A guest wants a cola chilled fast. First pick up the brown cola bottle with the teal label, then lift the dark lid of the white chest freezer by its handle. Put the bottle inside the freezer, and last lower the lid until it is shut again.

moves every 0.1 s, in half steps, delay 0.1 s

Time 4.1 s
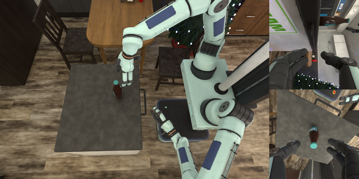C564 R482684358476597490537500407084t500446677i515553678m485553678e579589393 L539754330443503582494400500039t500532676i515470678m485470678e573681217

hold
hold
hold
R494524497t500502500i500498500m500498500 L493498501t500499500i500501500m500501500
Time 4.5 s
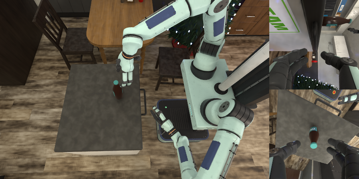C564 R482684358476597490537500407084t500446677i515553678m485553678e579589393 L539755331442504581493400500039t500532676i515470678m485470678e573685217

R486550494t500505500i500495500m500495500 L483498500
R479574493 L472500500t500494499i500505499m500505499
R477586491i500497500m500497500e462530470 L466500500t500501500i500499500m500499500
R477586491t500510499i500492500m500492500 L465498501t500496499i500503499m500503499
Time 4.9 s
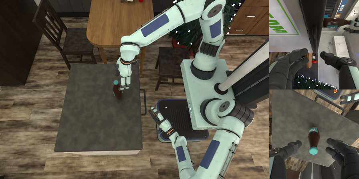C564 R479696357477597490537500407076t500450677i515549678m485549678e574593390 L534755331442504581493400500034t500529676i515473677m485473677e571684218

R480582491t500502500i500498500m500498500 L465498499t500501501i500499501m500499501
R482572493t500499500i500501500m500501500 L469498500
R486558494 L475498500
R490542496 L480500500500500500500
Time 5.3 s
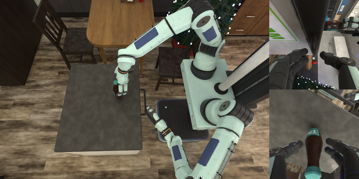C564 R475713355477597491537500407071t500453677i515546678m485546678e565600385 L527755331442504581493400500036t500530677i515472678m485472678e567681221

R493530496 L487500501
R494516500 L493500501
hold
hold
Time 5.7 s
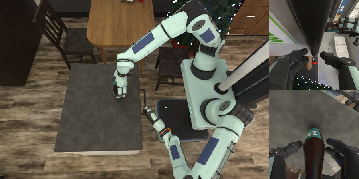C564 R473719355476597490537500407073t500452677i515547678m485547678e562604384 L524755331442504581493400500036t500530677i515471678m485471678e565680222

hold
Rt500502500i500498500m500498500 Lt500498500i500502500m500502500
Rt500505500i500495500m500495500 L499500501t500495500i500506500m500506500
Lt500495500
Rt500505500i500495500m500495500 L499500504t500495500i500506500m500506500
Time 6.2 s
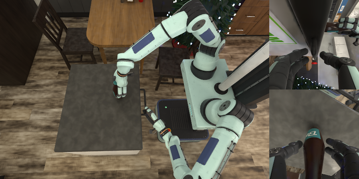C564 R474719355476597490537500407070t500453677i515546678m485546678e562604384 L524755331442504581493400500032t500528677i515473678m485473678e565680222

Rt500505500i500495500m500495500 Lt500495500i500506500m500506500
Rt500505500i500495500m500495500 L497500503t500495500i500506500m500506500
Rt500505500i500495500m500495500 Lt500495500i500506500m500506500
Rt500499500i500495500m500495500 L500500503t500495500i500506500m500506500
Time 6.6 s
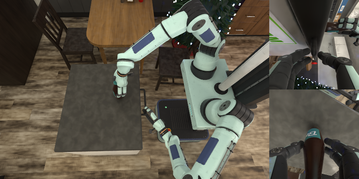C564 R474719355476597490537500407058t500459677i515540678m485540678e562603384 L524755332442504581493400500018t500521677i515481678m485481678e565680223

Rt500499500i500499500m500495500 L500500503t500495500i500506500m500506500
Rm500495500 L499498504t500499500i500506500m500506500
Ri500501500m500495500 L497500503t500501500i500506500m500506500
Rt500506499i500495499m500496499 L497500503t500498499i500501499m500501499
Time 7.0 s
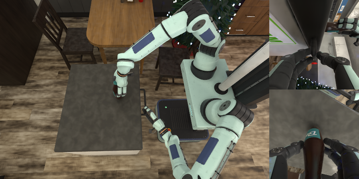C564 R474719355476597490537500407056t500458677i515538678m485535678e562603384 L524755332442504581493400500007t500518677i515488679m485488679e564680223

Rt500519496i500486497m500488497 L497500503t500488495i500507496m500507496
R500498500t500530491i500477494m500479494 Lt500477490i500513493m500514493
R500488500t500532489i500476493m500477492 Lt500474487i500517492m500519491
R501474501t500532489i500474493m500475492 L499500501t500473486i500517492m500521490
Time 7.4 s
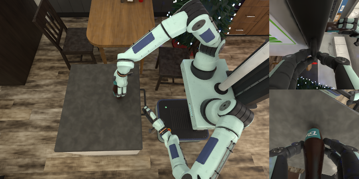C564 R474719355476597490537500407051t500461676i515537678m485533678e562604384 L523755332442504581493400500002t500516676i515493676m485489677e564680223

R511456509 Lt500471484i500517491m500523489
R530444518 Lt500472485i500516492
R556454537500498497500e549454530
R579476554501496496500
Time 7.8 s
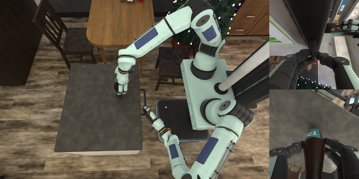C564 R476711357476597490537500407050t500462676i515537678m485533678e566599387 L523754332442504582493400500000t500515676i515494676m485489677e564680223

R589492561500496494500
R590498560500496494500
R590502560501496493500
R590504560
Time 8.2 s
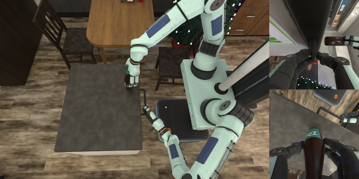C564 R495708369479597489539498408050t500462676i515537678m485533678e578589398 L523754333442504582493400500000t500515676i515495676m485489677e564680223

R590506560500498494500e549472550
R589506558501496493500
R582504554501496493500
R573504548500496494500
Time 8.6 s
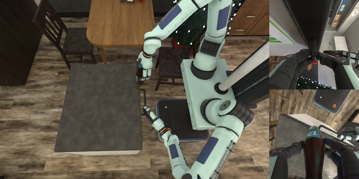C564 R514710381483598489542497409050t500462676i515537678m485533678e589582409 L523754332442504582493400500000t500515676i515495676m485489677e564680223

R561502541500498494500
R548502531
R525500517
hold
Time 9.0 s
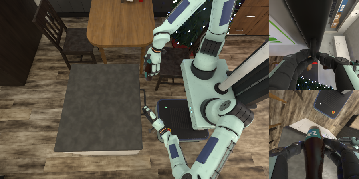C564 R528711390485598488543496410050t500462676i515537678m485533678e597580420 L523754332442504582493400500000t500515676i515495676m485489677e564680223

hold
hold
L501486501500498497500
L501468501500498494500
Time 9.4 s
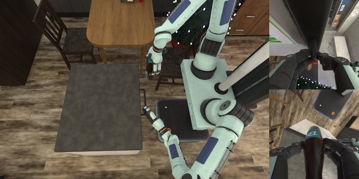C564 R529711391486598489543496410050t500462676i515537678m485533678e597580420 L523754332442504582493400500000t500515676i515495676m485489677e564680223

L500440503501500490500i500517491m500525488
L500412503504500487500i500521489m500528488
L496394504506498486500t500483489i500526487e507382513
L493380504504498484500e523376511
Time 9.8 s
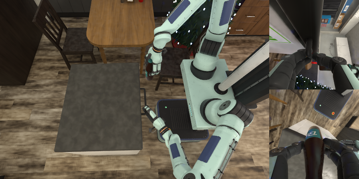C564 R529711391486598489543496410050t500462676i515537678m485533678e598580420 L523746332443510582485401501000t500504672i515485679m485480680e563666225

L489380503504498484500m500533486e528370520
L486388503504498484500t500484490e531374531
L483394503504498484500e547390524
L480394503503498486500e562402517
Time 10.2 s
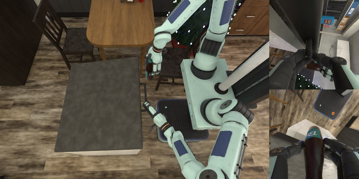C564 R529711391486598489543496410050t500462676i515537678m485533678e597579420 L522725332445517582472404501000t500504672i515485679m485480680e568638229

L477394503503498486500e562402528
L473394501504498484500e558398547
L470392501504496484500e558398561
L466392503504496484500e558408564
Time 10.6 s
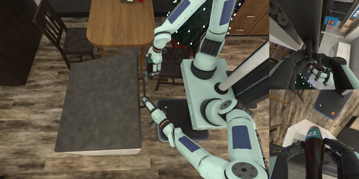C564 R529711391486598489543496410050t500462676i515537678m485533678e597579420 L517704332448524582458409501000t500504672i515485679m485480680e585610238

L462394501503496483500e558420569
L459396501503496483500e551428576
L456396501504496484500e544440575
R492498500500498500500 L453398501503496486500e538458558
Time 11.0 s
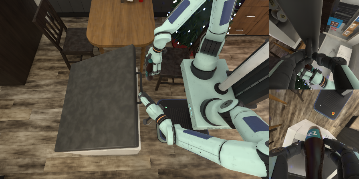C564 R529711391486598489543496410050t500462676i515537678m485533678e597579420 L510686332452531582446416501000t500504672i515485679m485480680e596594252

R475498497500496503500 L449398500503496486500e532470541
R455502497500496506500 L446396500503496483500
R434506496499494507500 L441396500503494483500
R419510493497492508500 L435396500503494483500
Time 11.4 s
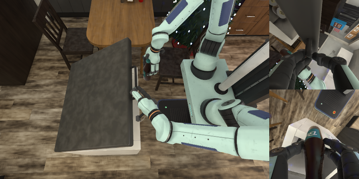C564 R523712390484598489545497411050t500462676i515537678m485533678e594581418 L502671331456536582437422501000t500504672i515485679m485480680e600590258

R412514491499492510500 L432398500503496483500
R410520494499492510500e435530477 L428400498503496483500
R410524494499494510500 L422400498503494483500
R411528493499494510500 L422404498503494483500
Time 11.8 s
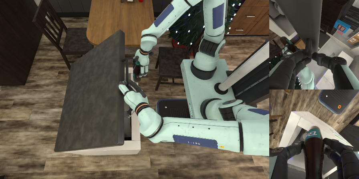C564 R502717388479597486551499414050t500462676i515537678m485533678e576588412 L487651331463542582425433500000t500504672i515485679m485480680e594590261

R411532493497494508500 L428416498503494486500
R412536494497494508500 L438430500503494489500
R422536496499496507500 L449442500500494492500
R434532496499498507500 L460454500500496494500
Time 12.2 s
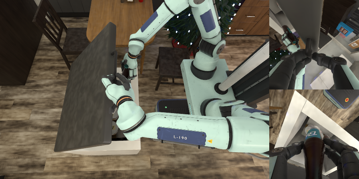C564 R485723387475596485554501416050t500462676i515537678m485533678e565595412 L476639331467546582419442500000t500504672i515485679m485480680e586593263

R446526497 L475468500
R462520498499498504500
R482508499
hold
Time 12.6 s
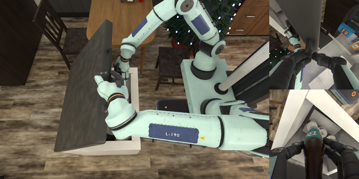C564 R473730386472595484556502417050t500462676i515537678m485533678e555603411 L472635331469547582416445500000t500504672i515485679m485480680e582595264

hold
hold
R480512497500508500500
R460530491500516497500e469536460
